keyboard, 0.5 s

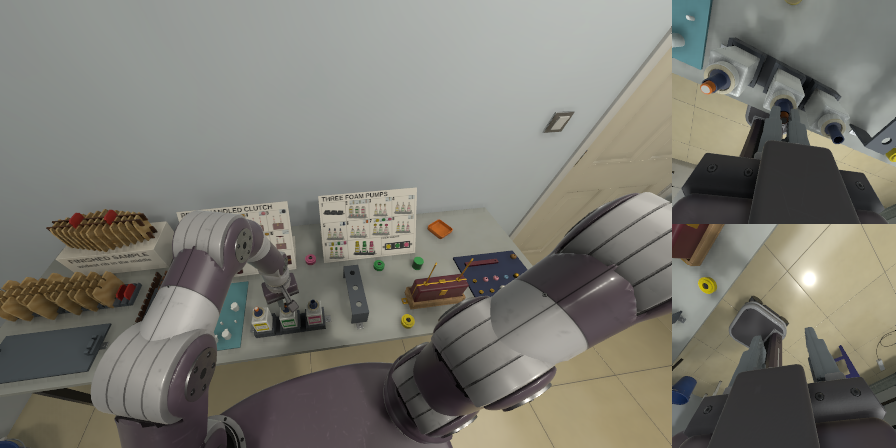R 435 612 204, 0 100 0, 90 0 -44, 53. L -164 749 359, -1 100 -1, 92 1 40, 11. Base. Camera 914, 0 73 69, 100 0 0

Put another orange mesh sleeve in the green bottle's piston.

L> d1 z11
